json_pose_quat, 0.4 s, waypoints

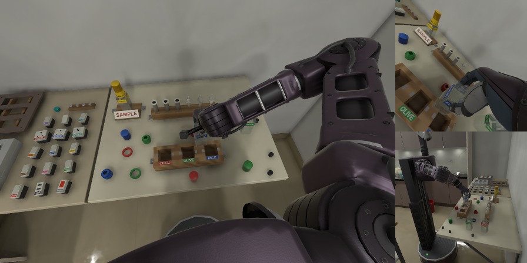R 417 -133 174, 1 1 -100, 100 -9 1, 38, tips 13 14 105, 19 65 105, 5 64 105, -8 35 47, -18 35 43. Base. Head -19 58. Camera 117 -25 659, 51 -17 -84, -32 -95 0
{"arm": {"position": [0.417, -0.133, 0.174], "rotation": [0.000, -0.738, -0.675, -0.006], "gripper": 0.038, "thumb": [0.013, 0.014, 0.105], "index": [0.019, 0.065, 0.105], "middle": [0.005, 0.064, 0.105], "ring": [-0.008, 0.035, 0.047], "little": [-0.018, 0.035, 0.043]}, "base": [0.000, 0.000, 0.000], "head": [-0.325, 1.004]}

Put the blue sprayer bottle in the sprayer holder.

{"arm": {"position": [0.381, -0.166, 0.151], "rotation": [0.000, -0.775, -0.632, -0.001], "gripper": 0.023, "thumb": [0.016, 0.050, 0.092], "index": [0.018, 0.047, 0.101], "middle": [0.004, 0.046, 0.099], "little": [-0.018, 0.034, 0.043]}, "base": [0.000, 0.001, 0.000], "head": [-0.323, 1.005]}
